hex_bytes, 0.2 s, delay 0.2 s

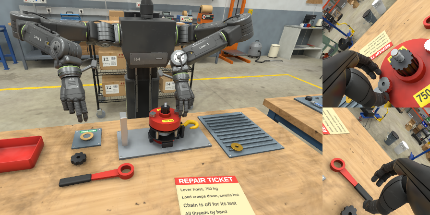R -235 315 502, 0 100 0, 41 0 -91, 36, tips 13 15 105, 20 64 105, 5 64 106, -9 34 56, -18 33 50. L 90 370 640, 0 100 0, -25 0 97, 35, tips 13 -16 104, 20 -63 105, 5 -63 105, -8 -34 54, -18 -34 48. Base. Camera 508, 2 49 87, 100 -4 0

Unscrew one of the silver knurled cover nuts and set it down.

8048007FE8008008008C08008008008008008008008008008008008008008008008D78507FE80080080093F800800800800800800800800800800800800800800800800800800
